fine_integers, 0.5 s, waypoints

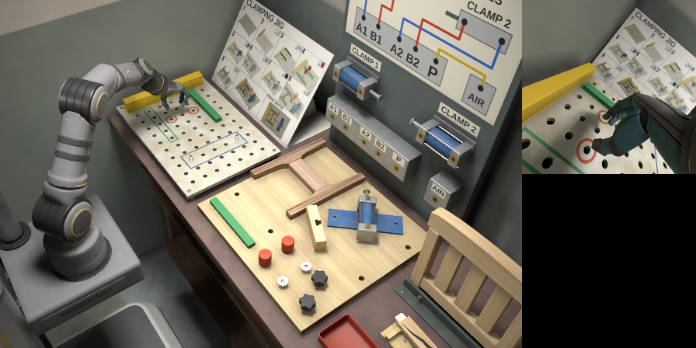R 506 335 85, 1 16 -99, 100 -2 1, 35, tips 12 16 105, 18 64 106, 4 63 105. Base. Camera -4 -871 1078, 40 58 -71, 82 -57 0
50568,33452,8488,-21595,-21202,-1894,3499,1232,1560,10464,1781,6360,10590,378,6277,10543,0,0,0

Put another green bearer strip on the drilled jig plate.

50815,33435,8342,-21524,-21210,-1868,3524,1247,1482,10468,1777,6396,10589,285,6287,10538,-1475,55,1
